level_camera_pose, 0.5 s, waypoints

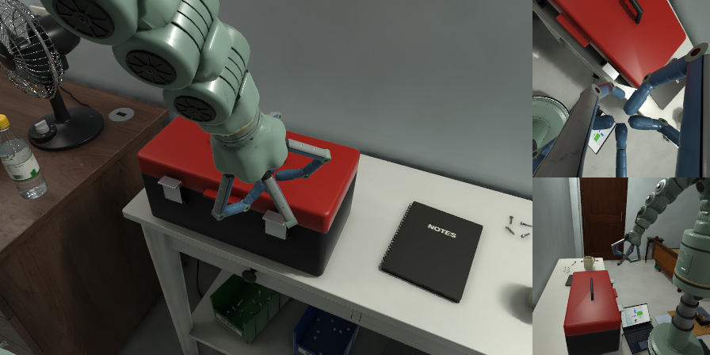R 12 457 476, 24 90 37, 84 -1 -54, 9, tips 0 0 191, 15 -5 133, 9 13 133, -9 13 133, -15 -5 133. Camera 703, -1 67 75, 100 1 0
R503614369524590537584499446009t500500500i500500500m500500500r500500500l500500500

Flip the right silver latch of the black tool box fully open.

R499615372517591537591500458009t500499501
